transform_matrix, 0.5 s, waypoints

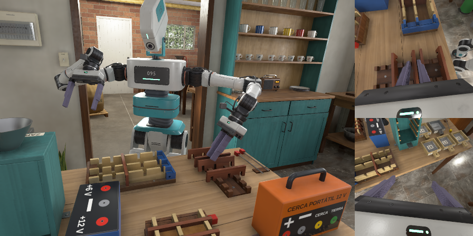R 492 -215 231, 57 0 -82, 0 -100 0, 128. L 491 375 71, 28 -46 -85, -86 -52 0, 23. Base. Camera 1302 382 486, -93 -18 -31, -20 98 4
right matrix: 0.820 -0.003 0.572 0.492 -0.002 -1.000 -0.001 -0.215 0.572 0.000 -0.820 0.231; gripper: 0.128
left matrix: 0.437 -0.856 0.277 0.491 -0.724 -0.517 -0.456 0.375 0.534 -0.001 -0.845 0.071; gripper: 0.023
base: 0.000 0.000 0.000

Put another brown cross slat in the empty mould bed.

left matrix: 0.437 -0.855 0.279 0.503 -0.723 -0.518 -0.457 0.366 0.535 -0.002 -0.845 0.050
